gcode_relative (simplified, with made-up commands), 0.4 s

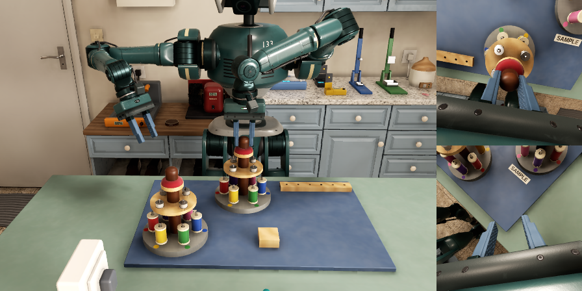R 384 -316 189, 27 39 -88, 82 -57 0, 43. L 445 -26 201, 0 0 -100, -3 -100 0, 30. Base. Camera 1435 -65 643, -91 -3 -42, -3 100 -1

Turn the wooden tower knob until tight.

T2 G91 G1 X0.3 Y-0.2 Z-0.2 A0.0 B0.1 C-47.6 S0.5
